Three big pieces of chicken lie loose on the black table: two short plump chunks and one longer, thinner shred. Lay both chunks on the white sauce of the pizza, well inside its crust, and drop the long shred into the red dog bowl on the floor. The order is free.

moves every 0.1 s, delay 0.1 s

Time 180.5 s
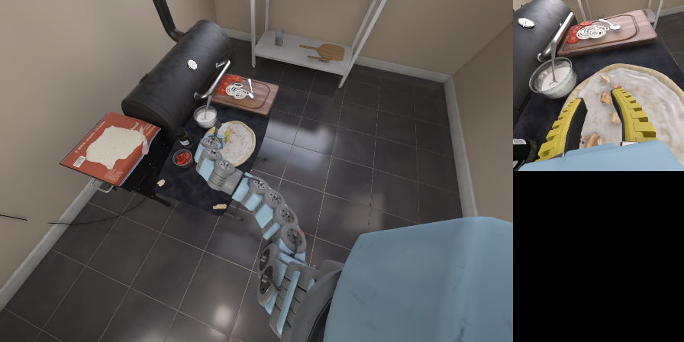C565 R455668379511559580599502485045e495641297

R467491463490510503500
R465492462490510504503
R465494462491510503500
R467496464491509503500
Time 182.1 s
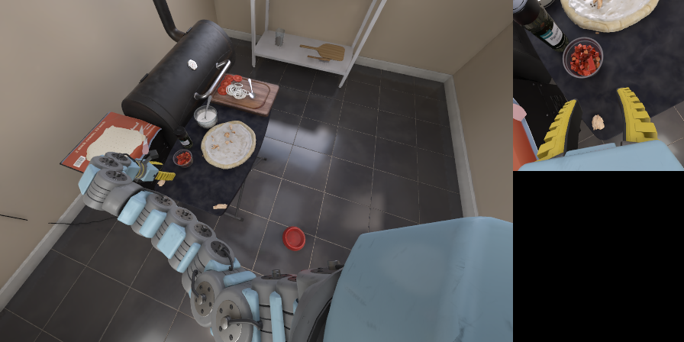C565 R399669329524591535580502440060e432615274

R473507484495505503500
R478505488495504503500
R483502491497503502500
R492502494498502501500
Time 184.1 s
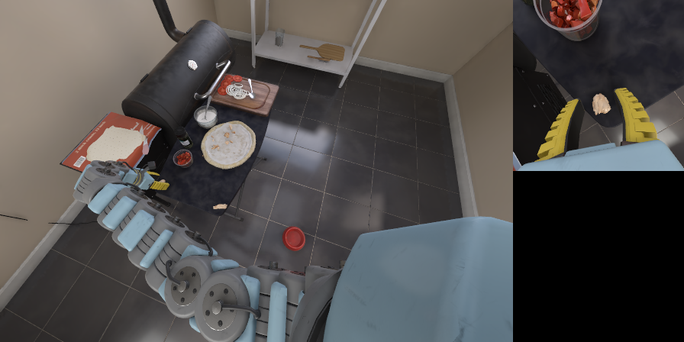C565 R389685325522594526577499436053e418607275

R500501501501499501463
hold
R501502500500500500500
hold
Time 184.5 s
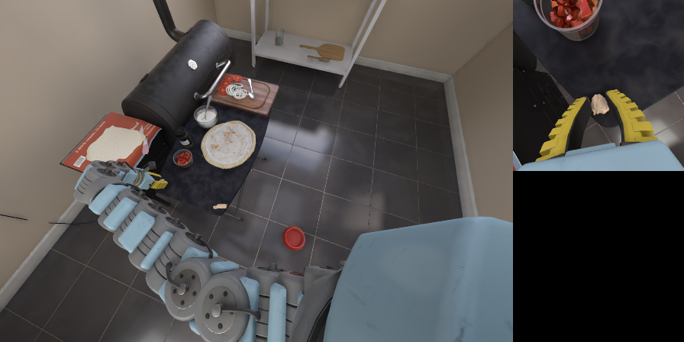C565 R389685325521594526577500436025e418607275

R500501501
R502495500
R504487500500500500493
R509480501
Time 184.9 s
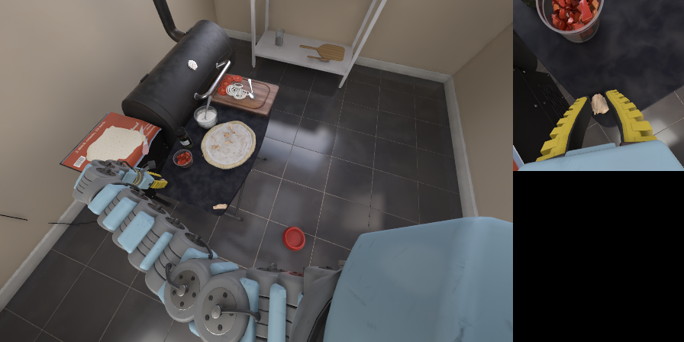C565 R389683325521594526577500436024e418607274

R517478502
R526481502
R528485502
R525490502
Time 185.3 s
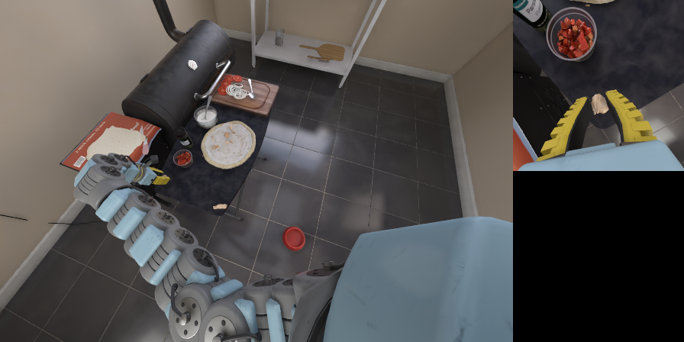C565 R398674326521594526577501436023e425607271

R516493502e511497497
R508497501
hold
R501499500
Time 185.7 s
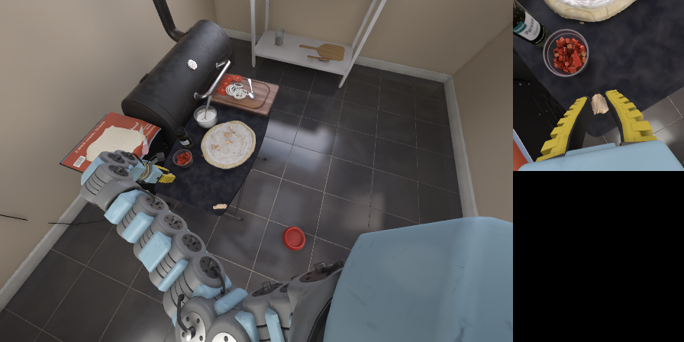C565 R404672327521594526577500436023e431606270

hold
R501500500
R505501502501498500500
R510500504501494499500
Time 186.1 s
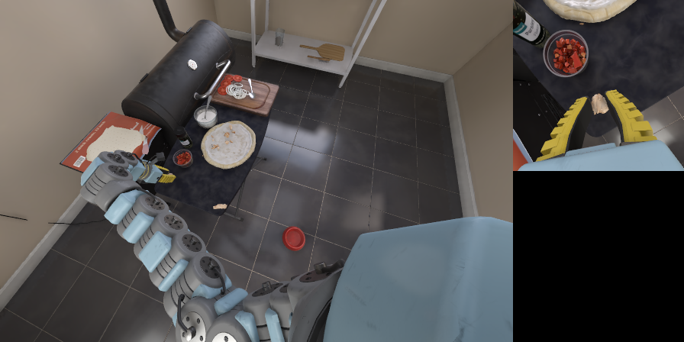C565 R404671327521594526577500437023e431606270

R512499504501493500500e520510504
R510498504502494500500e526516509
R510498506502494499500e528517516
R509498505502493500500e530516522
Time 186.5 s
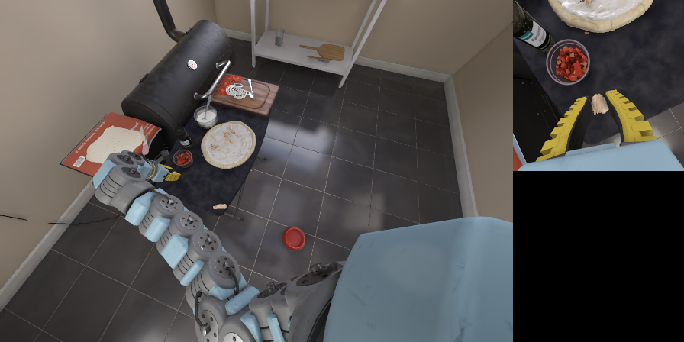C565 R410670329519593532584502446023e442612274

R512501503501491499500e534516524
R517503503501490499500e538515527
R519501505501489499500e539511526
R521500508501487499500e538506524
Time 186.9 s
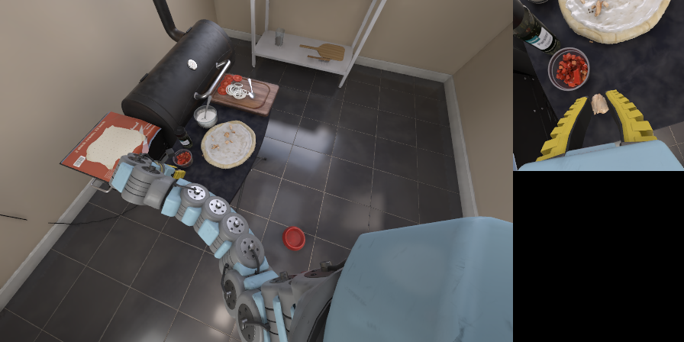C565 R415670331516591537590502457023e454617282

R523500508501485499500e542506524
R527500510502484499500
R527500511502484499500
R526500511502484499500
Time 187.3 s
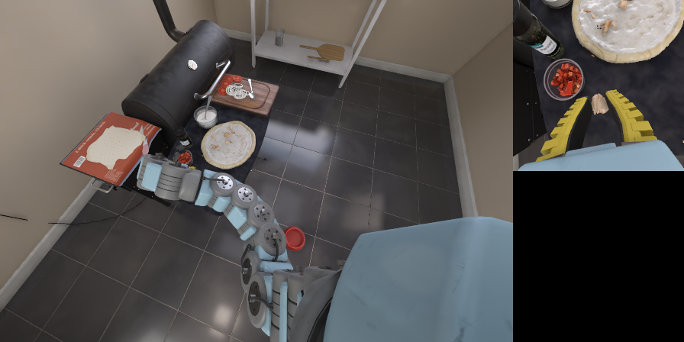C565 R426670334508589544598501480023e473620292

R524499513502483499500e540513514
R526500516502485500500e538518511
R529500519501488500500e538513510
R532500523500490500500e538510510
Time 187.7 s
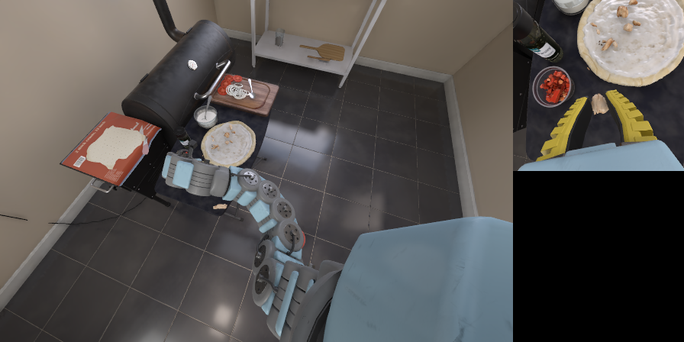C565 R439669341498588548600499505023e495625298

R535500529499492501500e540506511
R537501532499494501500e537506510
R538501534500494500500e534505509
R535503534500494500500e531502509
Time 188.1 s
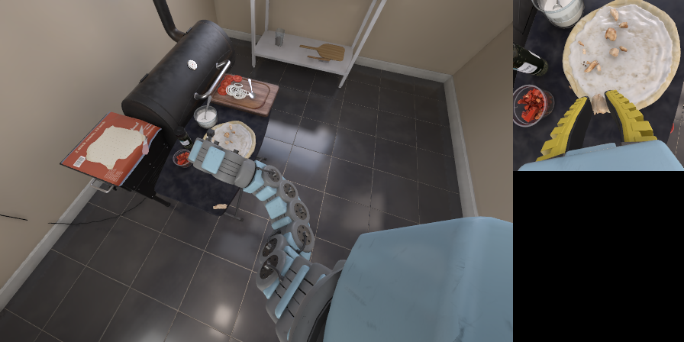C565 R456670355493588546599500516023e511628303

R531507534500494500500e524507507
R525512529500495500500e516512504
R513520519
R503523509
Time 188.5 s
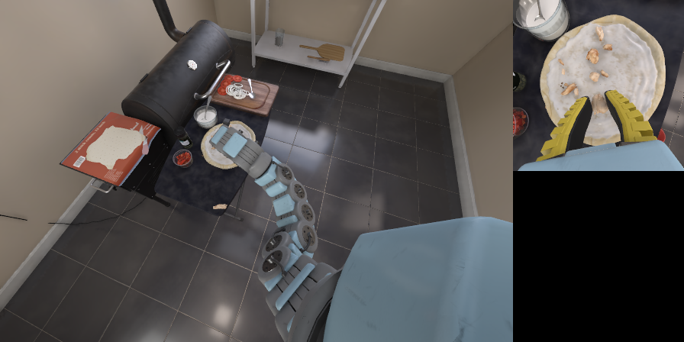C565 R466674367490589544597500523023e517631305

R499519503
R499512500
hold
R499501500501500500521
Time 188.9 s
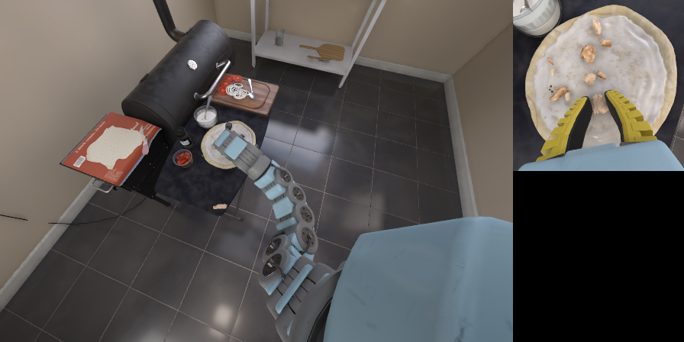C565 R466681368490589545597500523023e517635304

hold
hold
hold
hold
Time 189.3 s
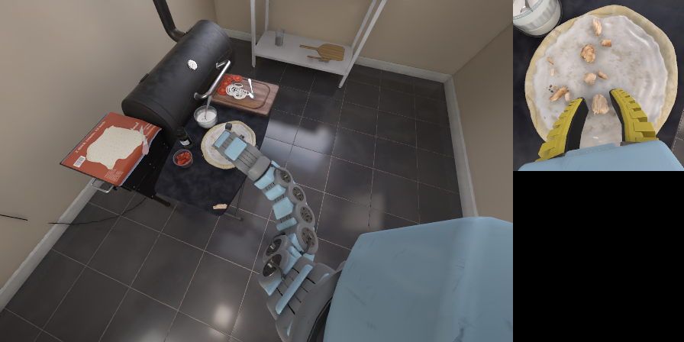C565 R466681368490588546597499523041e517635304

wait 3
R500498500
R500493500e501493500
R500488500e501487500
R500483500e501483500
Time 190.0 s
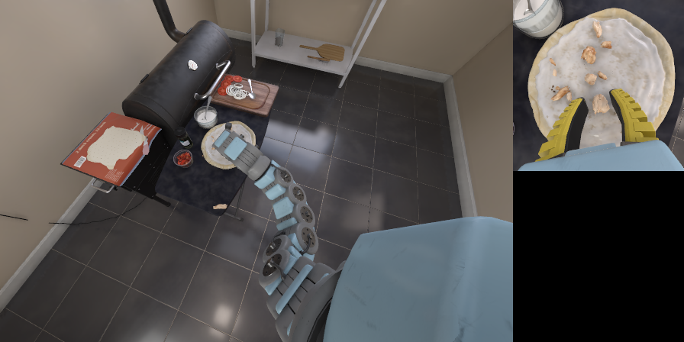C565 R466681368490588546597500523041e517635304

R500479500e500481501
R500479500e500481501
R500481500e500482501
R500486500e500485500
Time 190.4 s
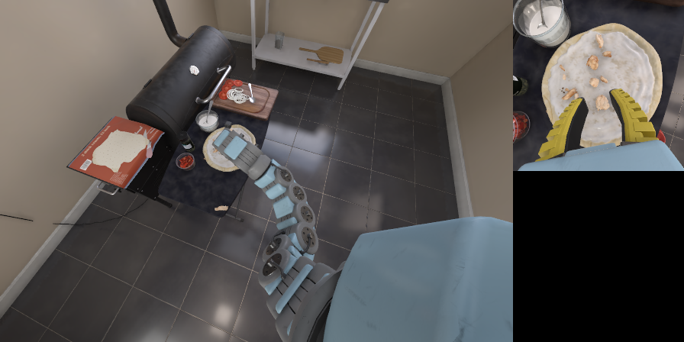C565 R466679368490588546597500523041e517635304

R500486500e500486500
R500486499e500486500
R500486500e500486499
R500485500e500485499
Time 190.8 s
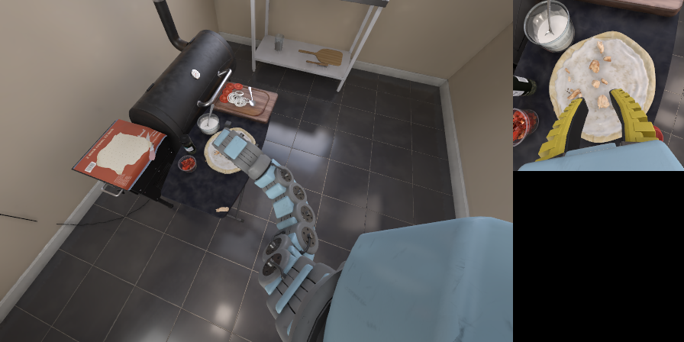C565 R466679368490588546597500523041e517634304

R500484500e501483500
R501485500e501484500
R500486500e500485500
R500486500e500486500
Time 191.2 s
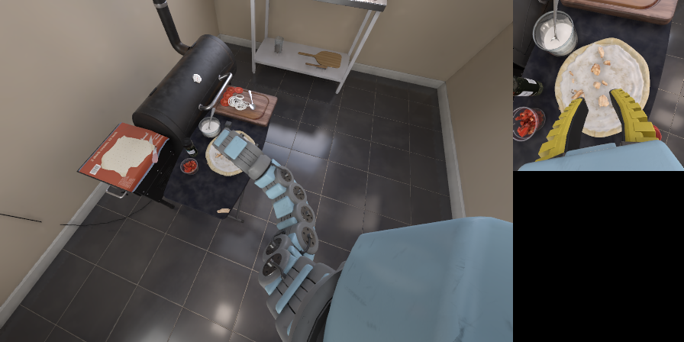C565 R466679368490588546597499523041e517634304

R500486500e500486500
R500484500e500485500
R499484500e500484499
R500483500e500483500
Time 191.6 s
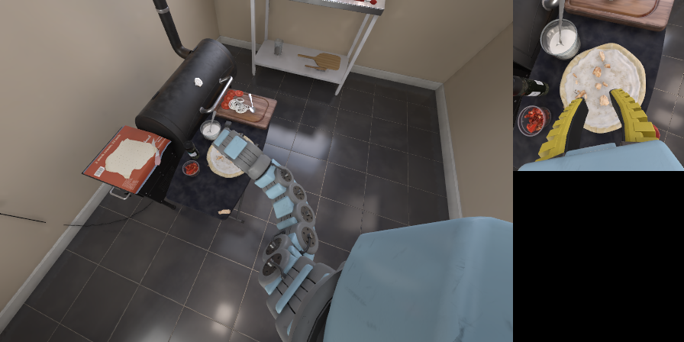C565 R466679368490588546597500523041e517634304

R500483500e500483500
R500484500e500484500
R500486500e500485499
R500484500e500483499
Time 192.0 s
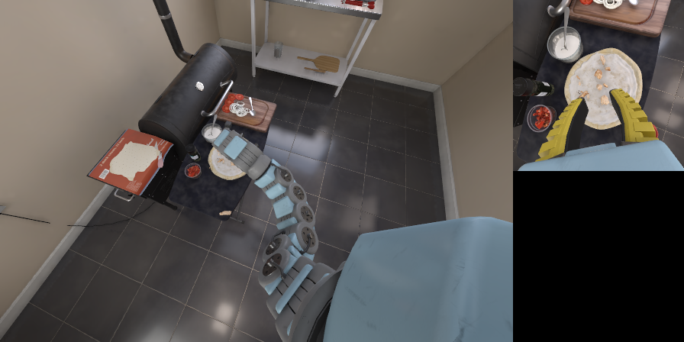C565 R466680368490588546597500523041e517634304

R500480500e500481500
R500481500e501481500
R500484500e501483500
R500487500e500486500
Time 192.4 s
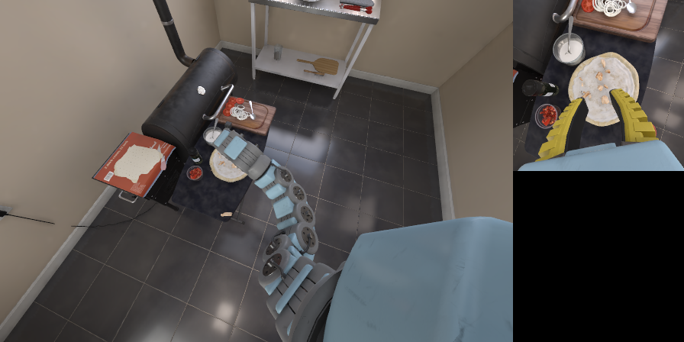C565 R466679368490588546597499523041e517635304

R500491500e499490498
Re500494498
hold
hold
